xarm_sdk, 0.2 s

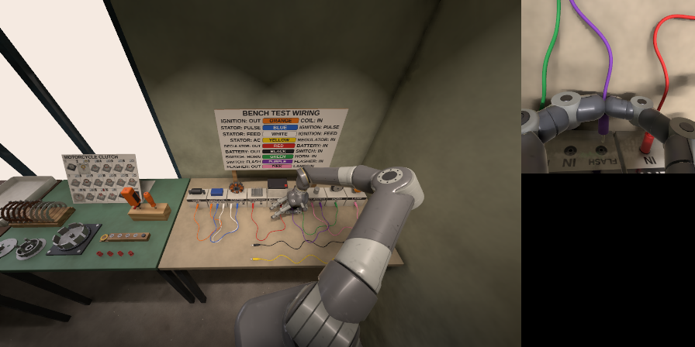R 580 -175 34, -3 15 -99, 12 98 14, 0, tips 0 -15 158, 30 114 166, 0 5 160, -30 113 166. Base. Camera 21 138 907, 71 -17 -68, -23 -97 0
arm.set_servo_cartesian([579.7, -175.1, 34.4, 171.8, -2.7, 173.4])
arm.set_gripper_position(0)
arm.move_thumb(0.0, -14.7, 157.8)
arm.move_index(30.3, 114.0, 165.7)
arm.move_middle(0.0, 5.4, 160.2)
arm.move_ring(-30.3, 112.9, 165.8)
base.move(0.0, 0.0, 0.0)

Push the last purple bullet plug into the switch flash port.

arm.set_servo_cartesian([581.7, -176.3, 33.7, 171.9, -2.4, 173.0])
arm.move_thumb(0.0, -9.9, 154.7)
arm.move_index(30.3, 113.1, 166.4)
arm.move_middle(0.0, -3.6, 155.0)
arm.move_ring(-30.3, 112.5, 165.9)
base.move(-0.1, 0.0, 0.0)
